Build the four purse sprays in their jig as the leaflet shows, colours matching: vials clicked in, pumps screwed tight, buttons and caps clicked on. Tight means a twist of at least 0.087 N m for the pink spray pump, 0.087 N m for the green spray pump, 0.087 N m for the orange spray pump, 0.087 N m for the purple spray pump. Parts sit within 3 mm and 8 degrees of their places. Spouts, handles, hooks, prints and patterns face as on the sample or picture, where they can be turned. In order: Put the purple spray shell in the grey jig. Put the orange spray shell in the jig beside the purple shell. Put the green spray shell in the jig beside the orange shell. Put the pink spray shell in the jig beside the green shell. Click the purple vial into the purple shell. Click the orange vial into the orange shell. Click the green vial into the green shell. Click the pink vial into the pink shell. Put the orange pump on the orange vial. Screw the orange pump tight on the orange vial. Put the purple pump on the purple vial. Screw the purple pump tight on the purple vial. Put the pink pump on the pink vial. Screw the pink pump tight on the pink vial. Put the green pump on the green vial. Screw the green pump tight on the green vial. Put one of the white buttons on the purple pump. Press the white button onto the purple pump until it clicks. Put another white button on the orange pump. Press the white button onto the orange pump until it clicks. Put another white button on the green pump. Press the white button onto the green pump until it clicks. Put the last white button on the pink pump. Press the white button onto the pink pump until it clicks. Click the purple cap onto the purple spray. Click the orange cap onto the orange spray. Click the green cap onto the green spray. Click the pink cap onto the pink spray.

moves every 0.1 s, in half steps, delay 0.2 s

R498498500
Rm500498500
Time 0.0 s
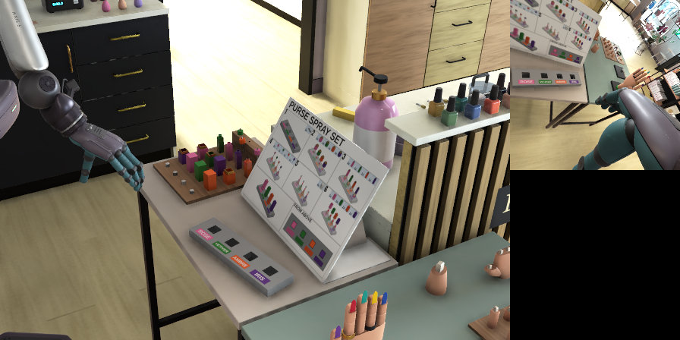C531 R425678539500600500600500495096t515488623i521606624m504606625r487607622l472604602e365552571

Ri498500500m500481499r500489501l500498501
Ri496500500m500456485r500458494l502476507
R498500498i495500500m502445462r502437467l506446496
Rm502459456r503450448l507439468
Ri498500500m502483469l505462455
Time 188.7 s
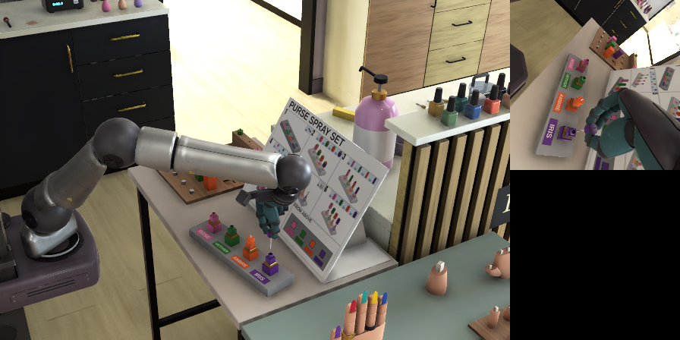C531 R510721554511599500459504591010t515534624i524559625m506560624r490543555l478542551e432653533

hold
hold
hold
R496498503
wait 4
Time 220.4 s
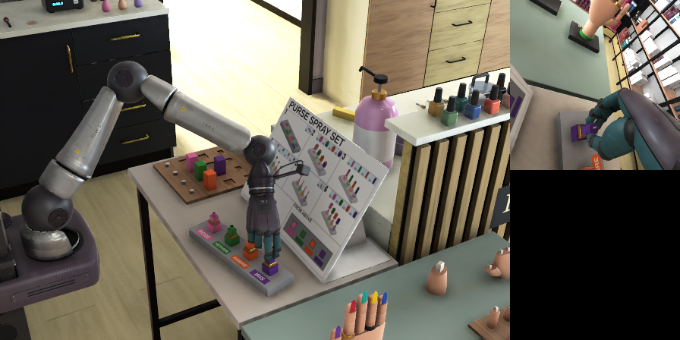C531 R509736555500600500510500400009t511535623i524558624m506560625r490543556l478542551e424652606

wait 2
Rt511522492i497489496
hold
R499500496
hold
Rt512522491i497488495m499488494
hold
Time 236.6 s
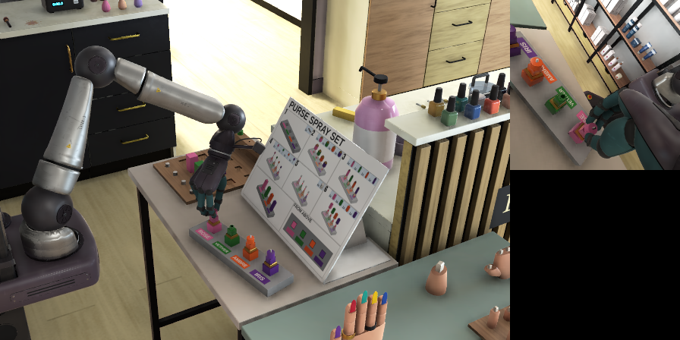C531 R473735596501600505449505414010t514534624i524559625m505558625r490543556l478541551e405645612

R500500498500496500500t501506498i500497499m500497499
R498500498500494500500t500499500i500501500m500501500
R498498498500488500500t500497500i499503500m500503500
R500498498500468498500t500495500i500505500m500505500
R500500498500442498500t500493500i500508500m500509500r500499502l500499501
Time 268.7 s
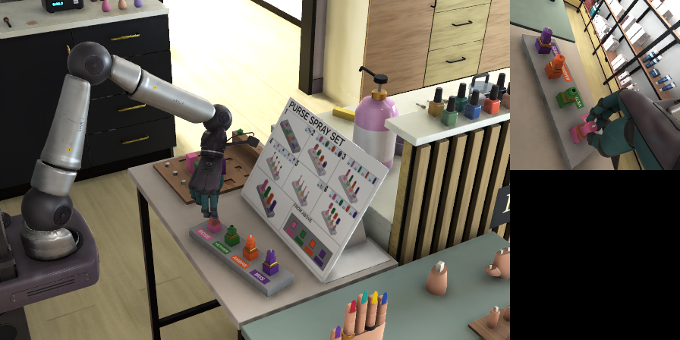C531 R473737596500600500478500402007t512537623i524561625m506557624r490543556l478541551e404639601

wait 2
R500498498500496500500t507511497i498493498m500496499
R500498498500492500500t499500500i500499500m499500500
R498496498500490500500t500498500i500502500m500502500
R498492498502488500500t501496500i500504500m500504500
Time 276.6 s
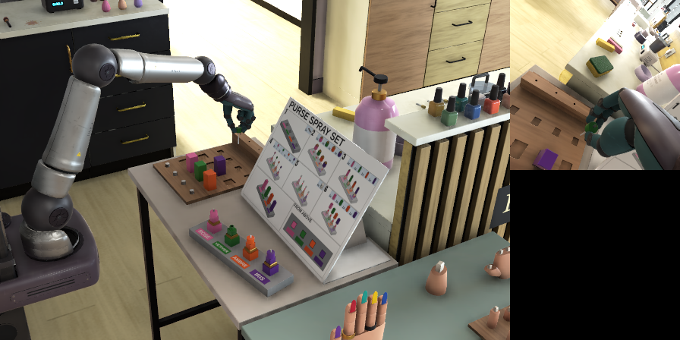C531 R486717672500600500588500548011t515535624i525561625m506561625r490543556l478542551e408637592

R497496364500446500500
R498494368500438500500t502514496i498490497
R500494367500432500500t502515495m500495498
R500494367500428500500t502517494i497489496m500494498
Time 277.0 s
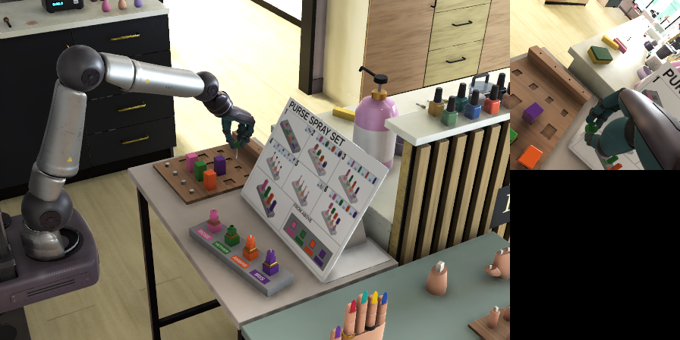C531 R486717649500600500574500567011t515535624i525561625m506561625r490543556l478542551e406632574

R500494365502424500500
R499494364502422500500
R498494360502422500500
R500496359500424500500
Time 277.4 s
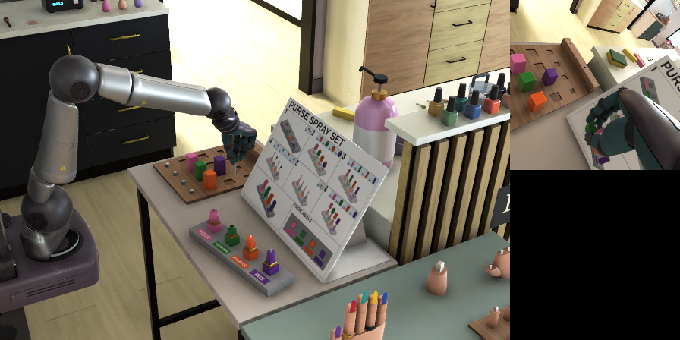C531 R486716628500600499543501590010t515536624i524561625m506561625r490543556l478542551e407631559

R498500358500428502500
R498506360500434502500
R497512364500444502500
R498520378498454500500
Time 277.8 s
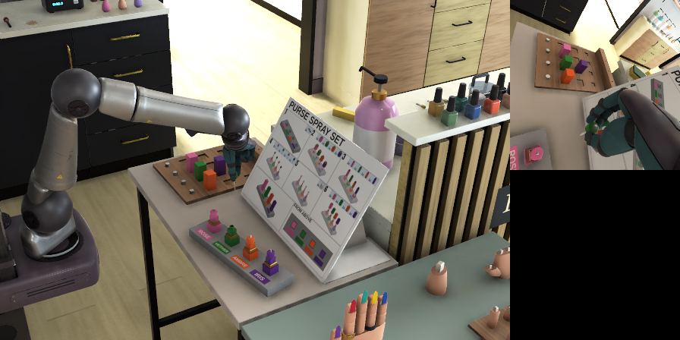C531 R486716605501600500502500600010t515536624i524561625m506561625r490543556l478542551e411635548

R498528407498468500500e526526456
R498530439498480502500
R498520468
R499510486
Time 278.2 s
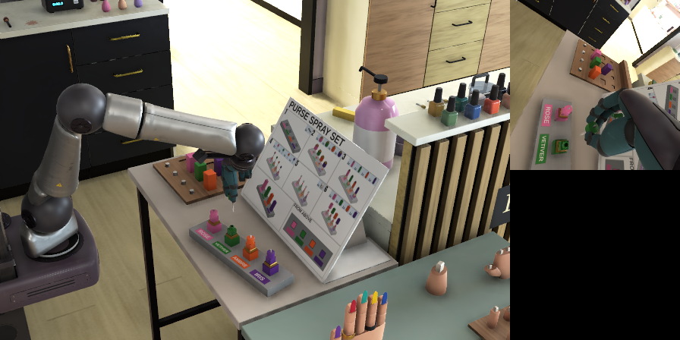C531 R486719585501600500474500597010t515536624i524561625m506561625r490543556l478542551e415639540

R497502496498498500500
hold
hold
hold
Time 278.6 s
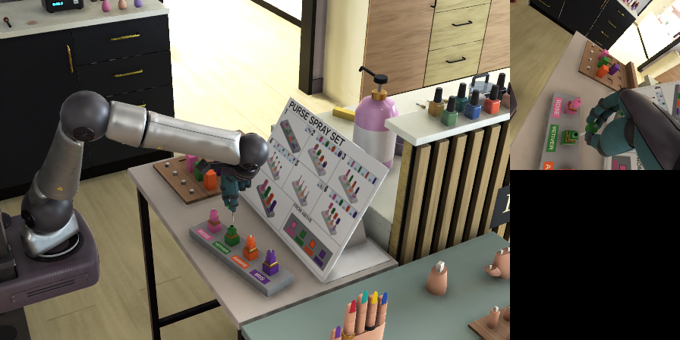C531 R486721581500600500470500595010t515536624i524561625m506561625r490543556l478542551e417641537

hold
hold
R498500500
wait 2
R498504500503500504500
R498508498505500507500
R499510496508500511500
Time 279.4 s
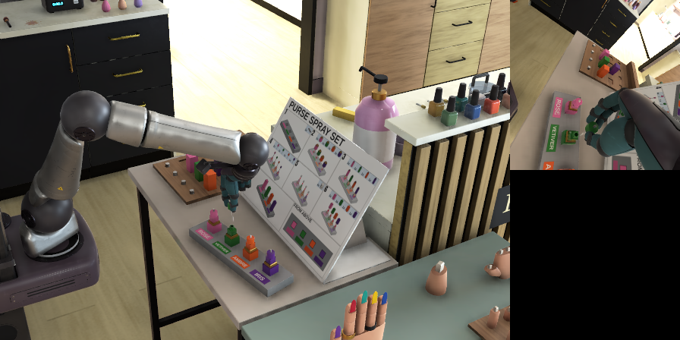C531 R486721582500600500470500595010t515536624i524561625m506561625r490543556l478542551e417641537

R501514496509500513500
R501528496
R500546498503500505500
R498554498
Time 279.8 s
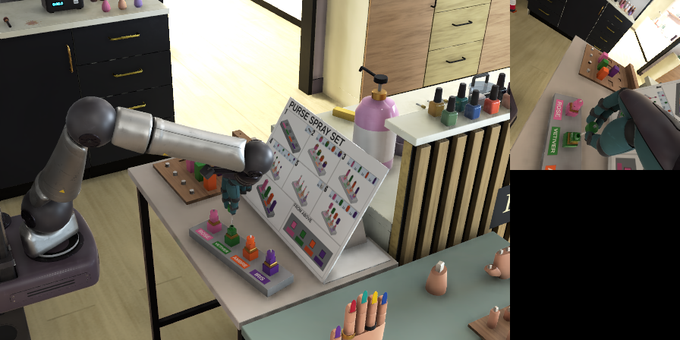C531 R486724581494600504470495595010t515536624i524561625m506561625r490543556l478542551e420643535

R498552500
R498544500502500500500
R498536500
R498524498t501516494i498488496m500495498
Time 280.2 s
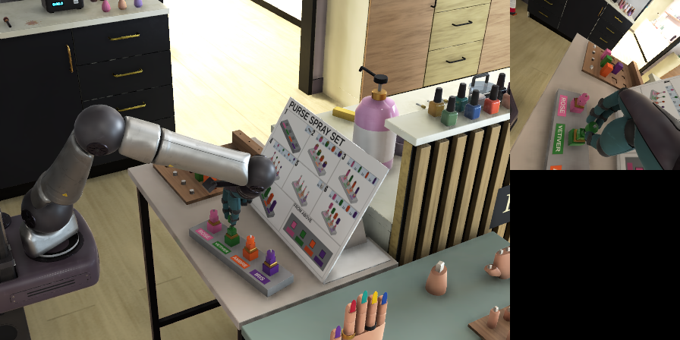C531 R486732581492600505470493595010t515536624i524561625m506561625r490543556l478542551e424646533

hold
hold
hold
R498500500
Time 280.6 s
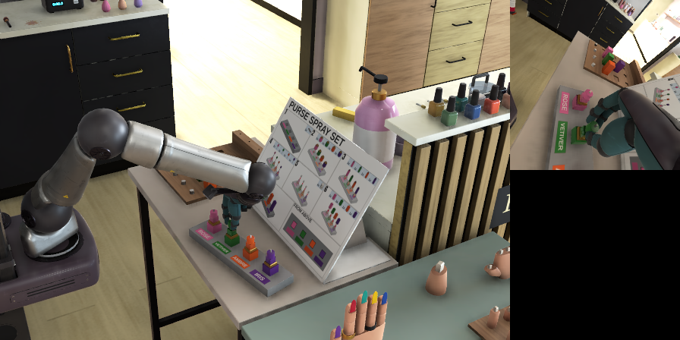C531 R486735581492600505470493595009t515537624i524561625m506561625r490543556l478542551e426648532

R498494500
R498492498
R497492496
hold
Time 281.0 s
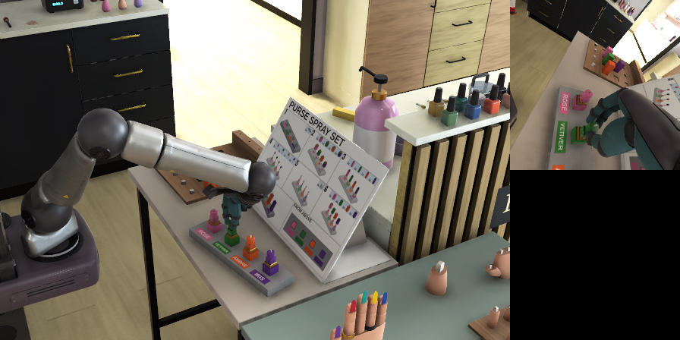C531 R486735581492600505470493595010t514537624i524561625m506561625r490543556l478542551e426648532

hold
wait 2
R498502500
R498506500
R498508500t503515495i498487495
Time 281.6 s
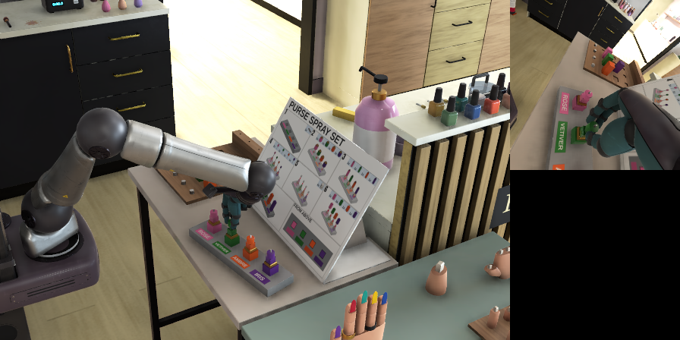C531 R486734581492600505470493595010t514537624i524561625m506561625r490543556l478542551e425647532

R498508498
hold
hold
hold
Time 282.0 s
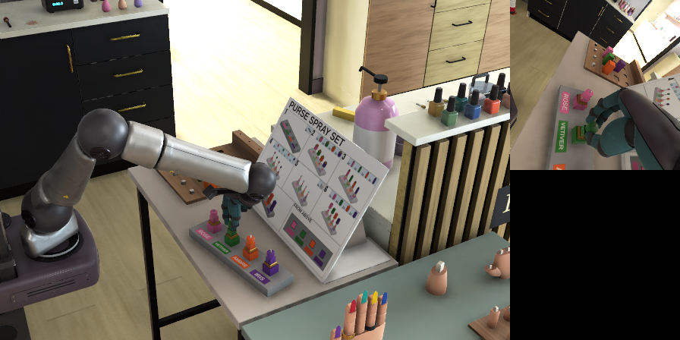C531 R486735581492600505470493595010t515536624i525560625m506561625r490543556l478542551e426648532

R496500499500526500500
R496500499500556500500
R494500499500592500500
R492500502500618500500
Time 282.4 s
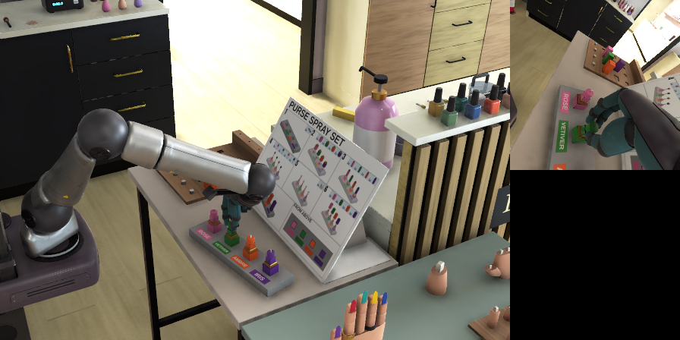C531 R486736581492600506473492596010t515536624i525560625m506561625r490543556l478542551e425647532

R492500502500634500500
R492500500500642500500
R492502500500644500500
R492502500498638500500
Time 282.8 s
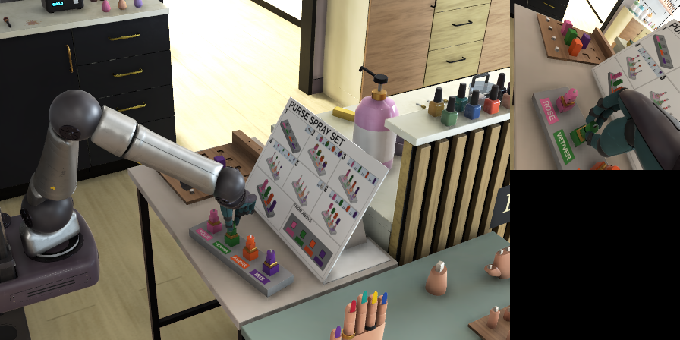C531 R485736581496600509531493595010t515536624i525560625m506561625r490543556l478542551e410638536

R492502500500606500500
R494500501500570498500
R498502500500542498500
R498500502500528498500
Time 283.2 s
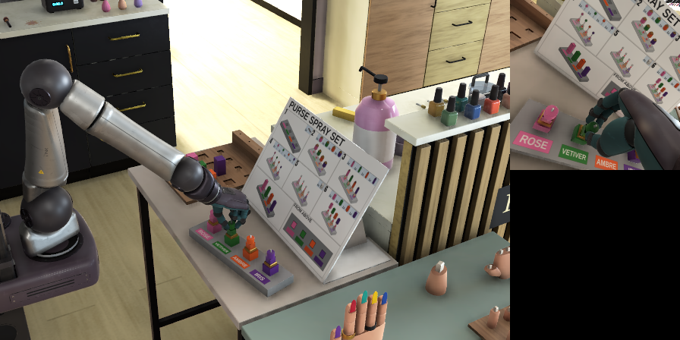C531 R485736581503600508588494547009t515536624i525560625m506561625r490543556l478542551e395629552

R498502502500524500500
R498502502500522500500
R498502502500522500500
R498502502500520500500
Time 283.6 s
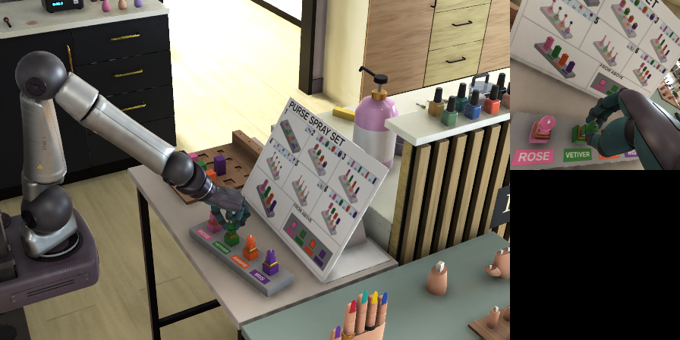C531 R484736581505600508596493527009t515536624i525560625m506561625r490543556l478542551e391628557

R498502502500520500500t504516494
R498502500500520500500
R498502502500522500500
R498502502500522502500
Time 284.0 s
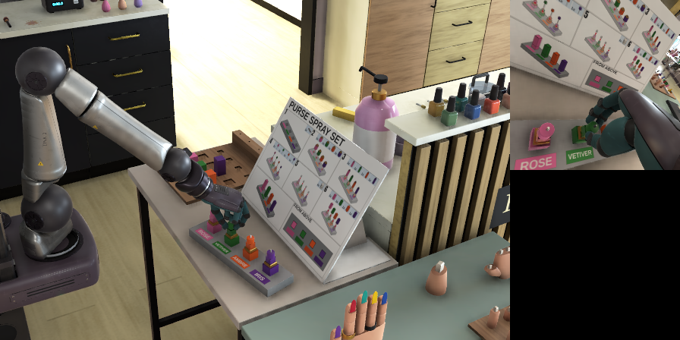C531 R484736582506600507599493515009t515536624i525560625m506561625r490543556l478542551e390627562

R498502502500522500500
R498502502498522500500e495502536
R498502502498524500500t503515495i496487495
R498502500498526500500
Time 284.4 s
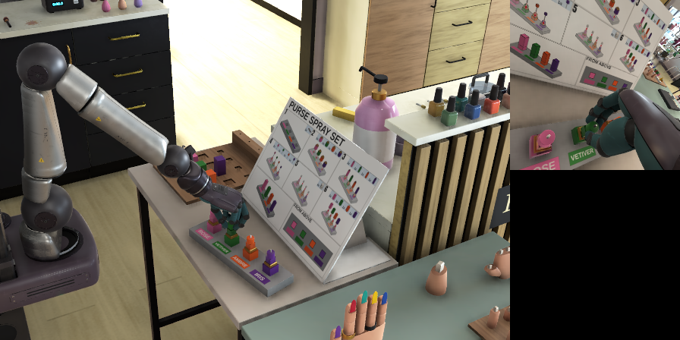C531 R484736582507600507600493503009t515536624i525560625m506561625r490543556l478542551e389627568

R500502500500526500500
R500502500500526500500
R500500500498526500500e497504537
R500500500498526500500
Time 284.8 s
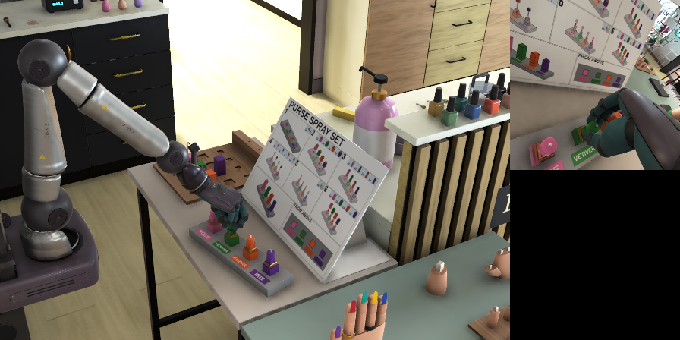C531 R484736582508600506599493489010t515536624i523560625m506561625r490543556l478542551e387628574

R500500500498526500500
R500500500498526500500
R500500500498526500500
R500500500498530500500
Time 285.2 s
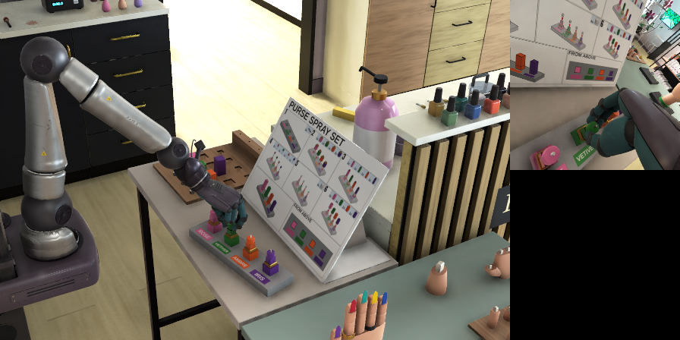C531 R484736582508600505596493474010t516536624i523560625m506560625r490543556l478542551e387628579

R500502500500560500500
R502500502500596500500
R503500504498624498500
R503500505498638500500
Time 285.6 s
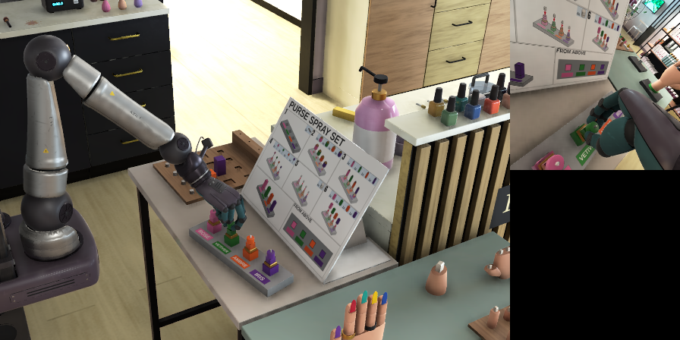C531 R485736582509600503590493456010t516536624i523560625m506560625r490543556l478542551e387630586

R503500505498642500500e574580624
R503502505500644500500
R503502504500644500500t501516494m500497499
R505502503500642502500
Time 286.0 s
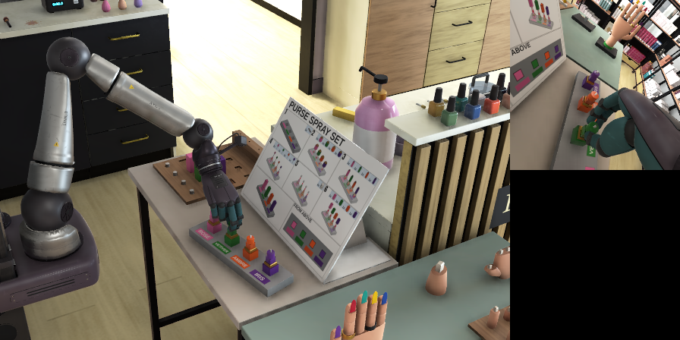C531 R485736582509600496537493407010t516535624i523560625m506560625r490543556l478542551e393639607

R504502501500624502500
R504502499501602504500
R502502500502566502500
R500500498502536502500
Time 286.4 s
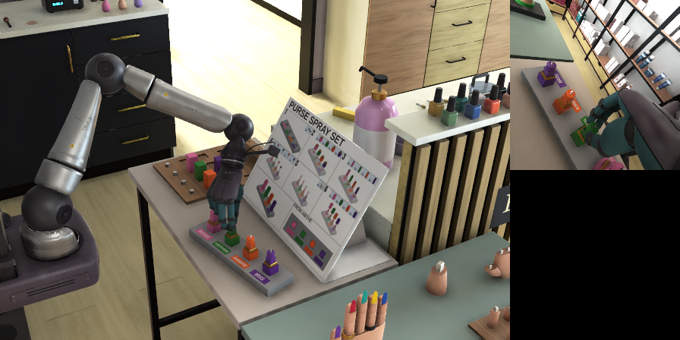C531 R486736583504599491460493409010t514536624i523560625m506561625r490543556l478542551e411654619

hold
hold
hold
hold
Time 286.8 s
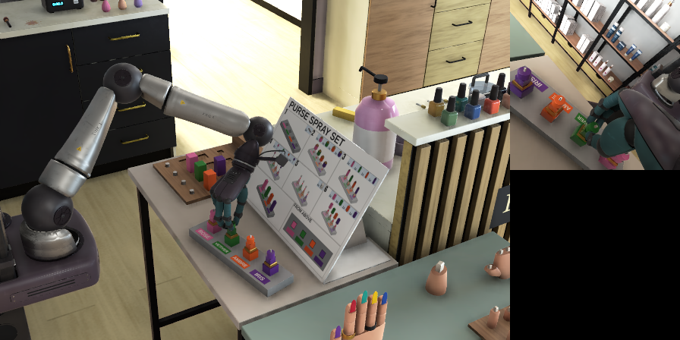C531 R486736583500600491436493424010t514536624i523560625m506561625r490543556l478542551e419659619

hold
hold
R500502498
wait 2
R499502496500498500500t502508498i499493498m500497499
R500500498500494500500t500501500i500499500m500499500
R500500498500492500500t500498500i500502500m500502500
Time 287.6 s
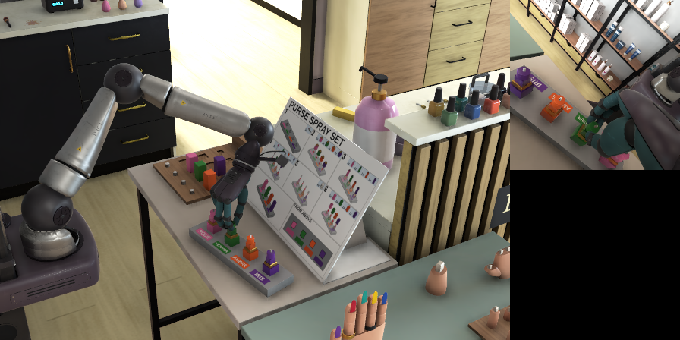C531 R486736583500600491435493424010t514536624i523560625m506561625r490543556l478542551e419659619

R500500498500488502500t500496500i500504500m500504500
R500500498501468504500t500492500i500506500m500507500r500499502l500499501
R499498496501442506500t500492500i500507500m500507500r500498504l501498503
R499498496502410508500i500503500m500503500r500496505l501498506
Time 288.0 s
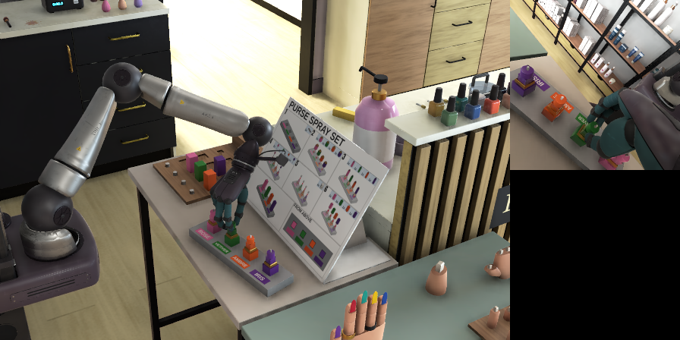C531 R486736583500600491439493421016t514533624i523564625m506564625r490543556l478542551e418658619

R499498496504384509500t501498500r500498506l500499504
R497498496504368509500r500500504l500500502
R498498498502360510500m501499500r500501503l500500502
R498498498502358510500r500500502
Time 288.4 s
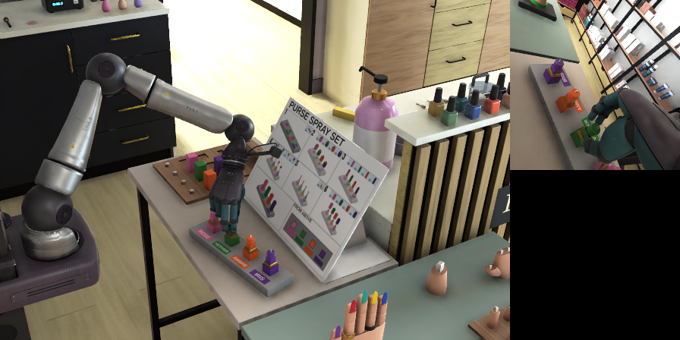C531 R486736582500600492486492401027t515526624i523568625m506568625r490540562l478540556e409652618

R498498498502358510500r500500502
R498500498504358507500r500500502l501500501
R498500500504360507500
R498500498503384505500l500500501
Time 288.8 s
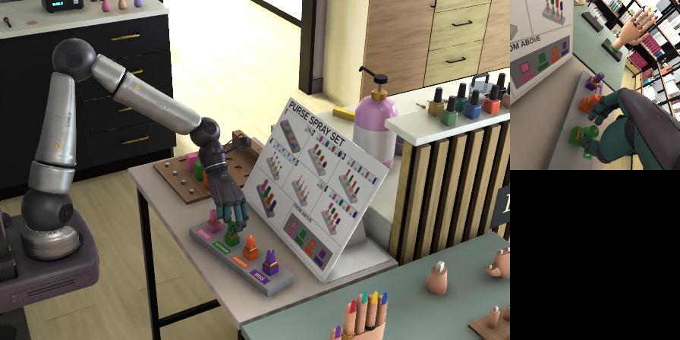C531 R486736582499600494562496421027t515526624i523568625m507568625r490540565l478540558e395638604

R498496498502410502500l500499501
R498496498504430501500
R500496498504440501500
R499496496502442502500
